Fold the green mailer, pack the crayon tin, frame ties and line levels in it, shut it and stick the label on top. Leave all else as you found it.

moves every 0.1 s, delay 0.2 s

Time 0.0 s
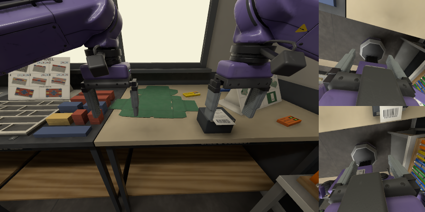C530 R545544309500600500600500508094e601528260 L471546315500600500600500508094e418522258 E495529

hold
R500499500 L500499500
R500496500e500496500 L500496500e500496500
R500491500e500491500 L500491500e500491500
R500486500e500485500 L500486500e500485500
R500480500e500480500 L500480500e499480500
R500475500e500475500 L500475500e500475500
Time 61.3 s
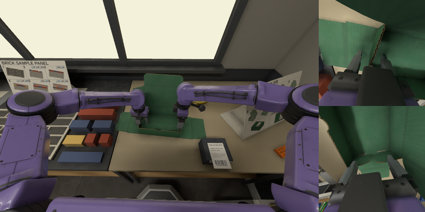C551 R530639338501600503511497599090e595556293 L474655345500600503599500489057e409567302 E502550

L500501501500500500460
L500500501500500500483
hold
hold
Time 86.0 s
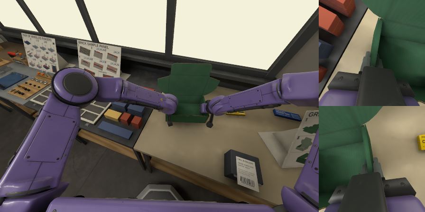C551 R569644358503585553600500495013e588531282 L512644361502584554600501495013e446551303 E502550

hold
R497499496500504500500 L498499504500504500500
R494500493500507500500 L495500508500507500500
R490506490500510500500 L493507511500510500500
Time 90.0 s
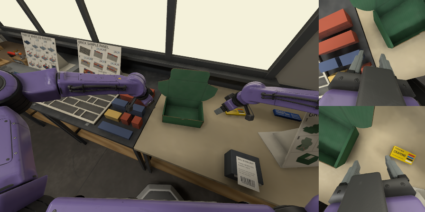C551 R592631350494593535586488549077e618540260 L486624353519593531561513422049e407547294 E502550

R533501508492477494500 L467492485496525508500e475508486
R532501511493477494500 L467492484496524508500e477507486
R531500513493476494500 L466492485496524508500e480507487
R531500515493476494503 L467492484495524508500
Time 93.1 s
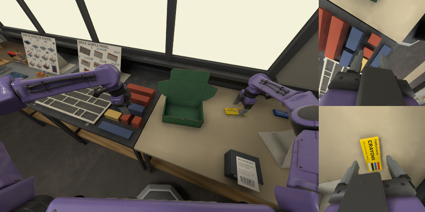C551 R629651364499600499508501600083e608569287 L460617341511599508496509400049e390551283 E502550

R500509500
hold
hold
R500501500500500500460
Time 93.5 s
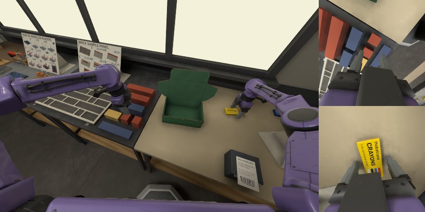C551 R630657364500600500509500600083e606573289 L460617341511599508496509400049e390551283 E502550

R500500500500500500460
R500500499500500500460
R500500500500500500490
R500499500500500500490
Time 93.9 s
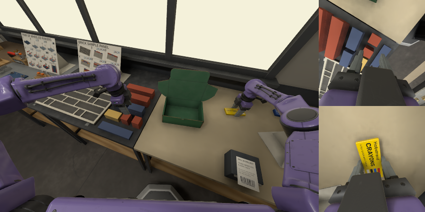C551 R630657364500600500509500600053e606574289 L460617341511599508496509400049e390551283 E502550

R500492500500500500490
R500483500
R500464500e508480490
R500451499
R500456499
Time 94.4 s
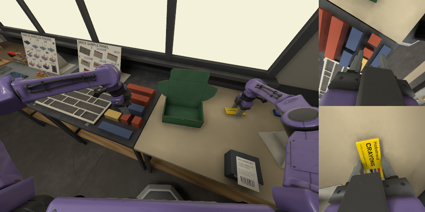C551 R630655364500600500509500600053e606572288 L460617340511599508496508400049e390551283 E502550

R500472499500500500500
hold
hold
hold
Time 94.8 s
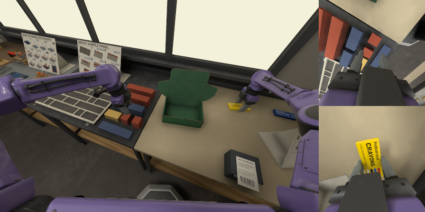C551 R630643364500600500509500600053e609566286 L460617341511599508496509400049e390551284 E502550

hold
R498478497
R496459494500501500500
R491457487
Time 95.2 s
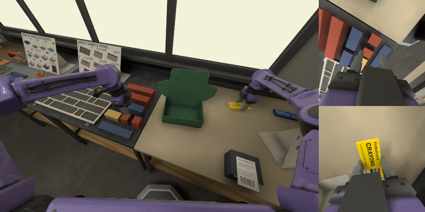C551 R630642364500600500509500600053e609565285 L460617340511599508496508400049e390551283 E502550

R485469479
R481482474499501500500
R477490473
R464494474499501500500e514483474
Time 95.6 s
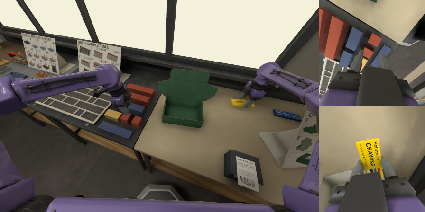C551 R628631361500600501510499600053e612557280 L460617341511599508496508400049e390551283 E502550

R449497475500502501500
R436499479
R429499484500502501500
R426499490499502500500
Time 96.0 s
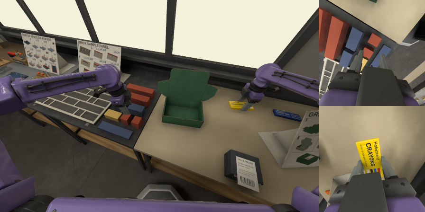C551 R618629353500600500511500599053e616551272 L460617341511599508496508400049e390551283 E502550

R426500494499502500500e481484512
R426500497499502500500e477486517
R426500500500502501500e474488520
R426500503500502501500e468488524
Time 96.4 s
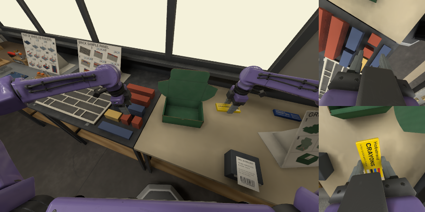C551 R596629350500600500513500599053e614546272 L460617341511599508496508400049e390551283 E502550

R426500506500502501500e463490527
R426500510500502500500e459493528
R427500513500502500500
R427504515
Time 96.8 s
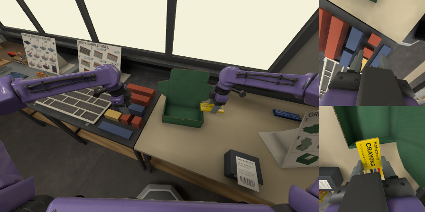C551 R573629350500600500515500599053e604542279 L460617341511599508496509400049e390551283 E502550

R430510515501502501500
R439525513
R451540510
R469555506e474531524
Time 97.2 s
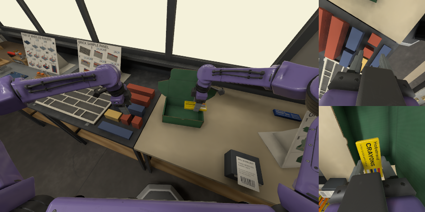C551 R551630355500600499517500598053e590541288 L460617341511599508496509400049e390551283 E502550

R484563504e483535520
R494556501e490532516
R499544501
R501527500
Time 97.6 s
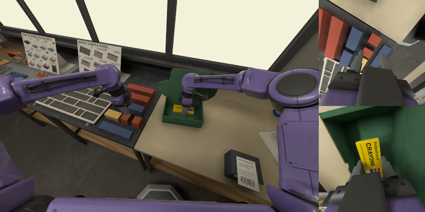C551 R539644357500600500518500598053e580549296 L460617341511599508496509400049e390551283 E502550

R501516500
R501508499500500500500
R501504499500500500521
hold
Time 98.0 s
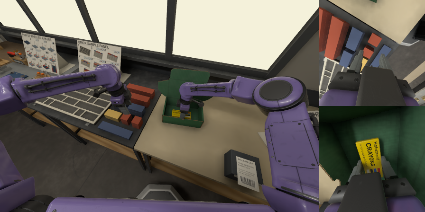C551 R538655358500600500518500598053e578555299 L460617341511599508496509400049e390551283 E502550

hold
R500500500
hold
hold
R500484500 L482499488501500502489
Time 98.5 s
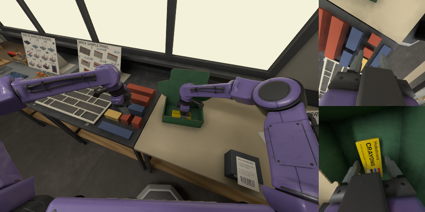C551 R538656357500600500518500598074e578556299 L460617341511599508496509400049e390551283 E502550

R500469500 L463498476502500503479
R500455500 L448497466502500503500e459515454
R499449497500500500492 L441496461502500503491e456524446
R498444492 L440496460502499504500e459531443
R497441484501499501493 L440497460502499504500
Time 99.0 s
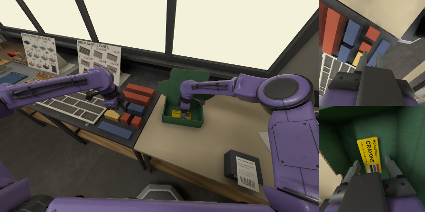C551 R538649357499600500518500598074e579552297 L452617335509599510496510401028e383552276 E502550

R493445468501497502500e519462473 L441497460501499505500
R489453452502496502492e523461467 L441497460501500505500
R486461439502495503500 L440497459501500505500
R485466434503495503496 L443498462501500504500
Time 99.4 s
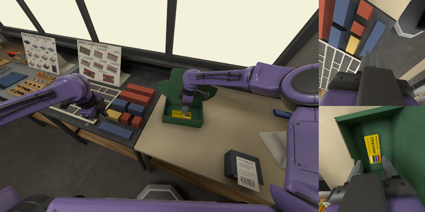C551 R537632354499600502517499598059e583541291 L433616323505599512496513401019e370563257 E502550

R485468432503495503500 L458499472
R484469432502495503500 L475500484
R485469432502495503500e519475459 L490500493500500502500
R485469432502495503500e519479459
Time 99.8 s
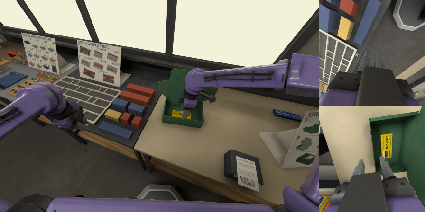C551 R533620335495600505513495599047e590529280 L416615312502599514496514401019e366581239 E502550

R485469431502494503500
R485471434502495503500e519488462
R489479451501496502500e515495473
R494488471e509499486
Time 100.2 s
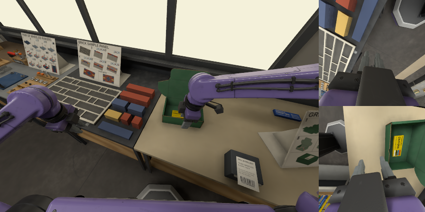C551 R528610314492599508507492599047e595522266 L413615310501599514496514401019e366583236 E502550

Re504501495
hold
hold
hold
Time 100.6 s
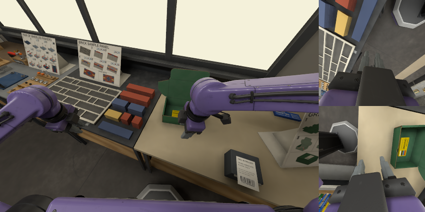C551 R525605302490599510504491599047e599520259 L413615311500599514496514401019e366583237 E502550

hold
R500500500
B500500498
B500500494
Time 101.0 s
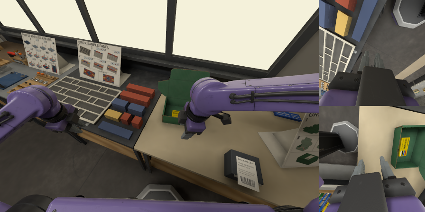C551 R525605302490599509504491600047e599520259 L413615310500599514496514401019e366583237 E502550

B500500487
B500500480
B500500472
B500500465
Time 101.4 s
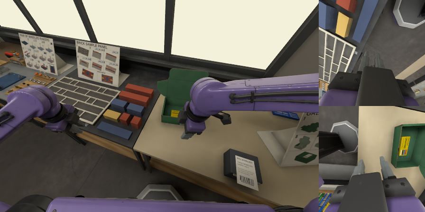C551 R525605302490599509504491600047e600520259 L413615310500599514496514401019e367583237 E502550

R501500500 B500500459
B500500453
B500500447
L501499501 B500500442
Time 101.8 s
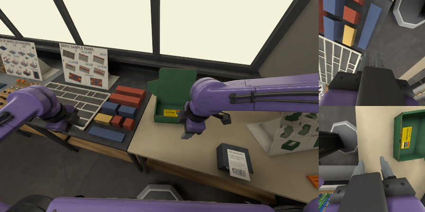C551 R525605302490599509504491600047e599520259 L413615310500599514496514401019e366583237 E502550

R501500500 B500500437
B500500432
B500500427
L501500500 B500500423
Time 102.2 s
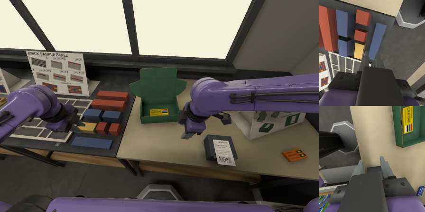C551 R525605302490599509504491600047e600520259 L413615311500599514496514401019e366583237 E502550

B500500420
B500500417
B500500415
B500500413
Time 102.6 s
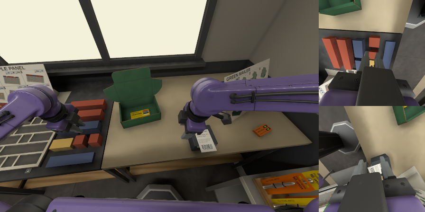C551 R525605302490599509504491600047e600520259 L413615311500599514496514401019e366583237 E502550

R501500499 B500500412
B500500412
B500500412
B500500412
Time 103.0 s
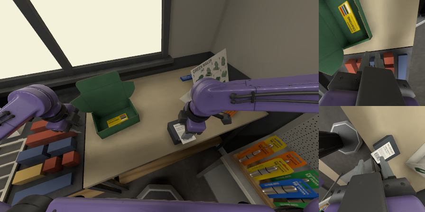C551 R525605302490599509504492600047e600520259 L414615311500599514496514401019e366583237 E502550

R500500500 B500500413
B500500415
B500500417
B500500420
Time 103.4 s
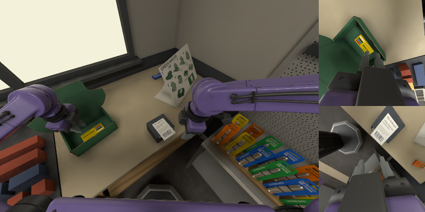C551 R525605302490599509504492600047e600520259 L413615311500599514496514401019e366583237 E502550

B500500424
B500500428
B500500432
B500500437
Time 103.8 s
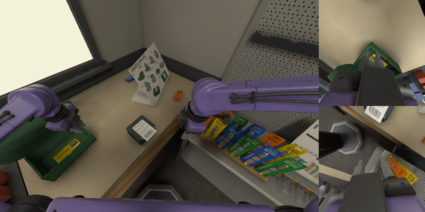C551 R525605302490599509504492600047e600520259 L413615311500599514496514401019e366583237 E502550

B500500442
B500500448
R499500500 L499500499 B500500454
B500500460
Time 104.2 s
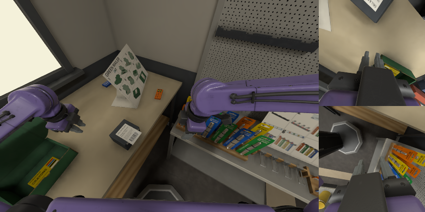C551 R525605302490599509504491600047e600520259 L413615311500599514496514401019e366583237 E502550

B500500467
B500500474
B500500481
B500500487
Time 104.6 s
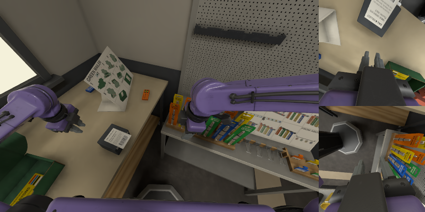C551 R525605302490599509504491600047e599520259 L413615311500599514496514401019e366583237 E502550

R499500500 L499500499
B508500504
B523500515
B539501526
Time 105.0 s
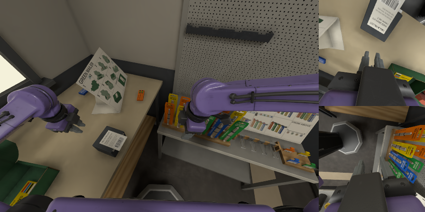C551 R525605302490599509504491600047e599520259 L413615311500599514496514401019e366583237 E502550

B549501532
L499502505 B551502533
R499500501 B544501528
B530501519
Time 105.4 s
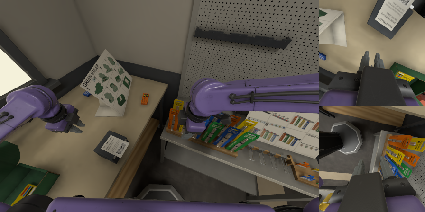C551 R525605302490599509504491600047e599520260 L413615310500599515496515401019e366583237 E502550

R500497494 L500498495 B513500507
hold
hold
hold
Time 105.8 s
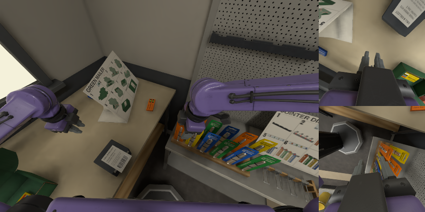C551 R525605301490599508504492600047e599520258 L413615310501599514496514401019e367583235 E502550

hold
hold
hold
hold
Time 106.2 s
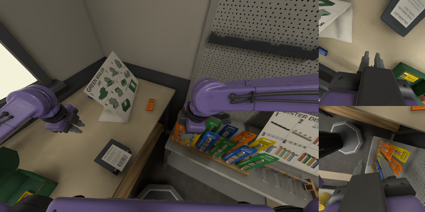C551 R525605302490599509504491600047e599520259 L413615310500599514496514401019e366583236 E502550

L487499518504498501497
L472500538508496501500
L460500554511495501497
L455499560513494501494
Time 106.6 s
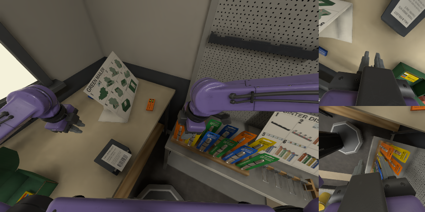C551 R525605302490599509504491600047e599520260 L412615311500599515496515401016e366583237 E502550

L453498562514494502500
L453498563514494502500
L455497564515494502500
L458498566515494502497
